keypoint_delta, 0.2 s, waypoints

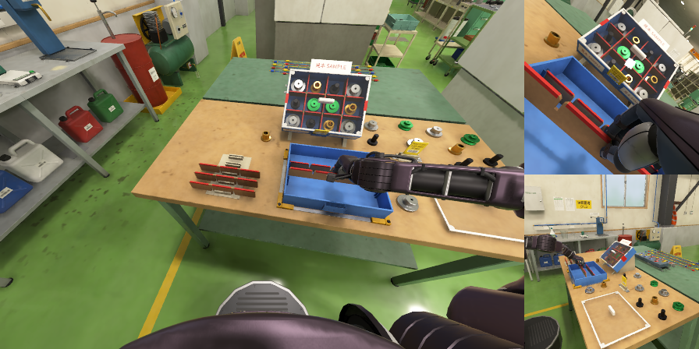R 239 441 337, 2 99 13, 17 -13 98, 0, tips 12 36 103, 20 45 105, 5 45 105, -8 35 47, -18 35 43. Base. Head 0 52. Camera 530, 0 79 62, 100 0 0

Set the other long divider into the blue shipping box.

R500509500t508536474i494477487m498479486r500500500l500500500 E500499
